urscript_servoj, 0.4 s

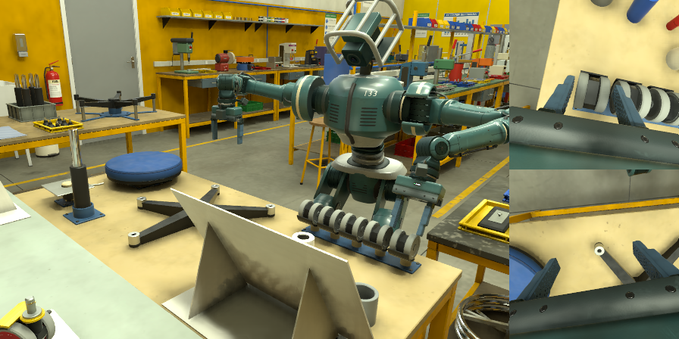R joints -12 96 23 119 -80 96 -149, 342 -399 209, 0 0 -100, 0 100 0, 110. L joints 94 67 -102 105 -108 57 -144, 533 329 123, 48 -7 -88, -14 -99 0, 58. Torso joints 290. Base. Camera 1492 542 556, -78 -55 -30, -58 82 1
servoj([-0.2160, 1.6797, 0.3996, 2.0739, -1.3895, 1.6775, -2.5941]) # right
rq_move(0) # right
servoj([1.6407, 1.1778, -1.7847, 1.8375, -1.8767, 0.9928, -2.5146]) # left
rq_move(122) # left
set_torso([0.290])
set_base([0.000, 0.000, 0.0000])

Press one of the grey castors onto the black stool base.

servoj([-0.2156, 1.6788, 0.3996, 2.0743, -1.3900, 1.6779, -2.5940]) # right
servoj([1.5788, 1.1492, -1.8659, 1.8083, -1.9606, 0.8733, -2.4539]) # left
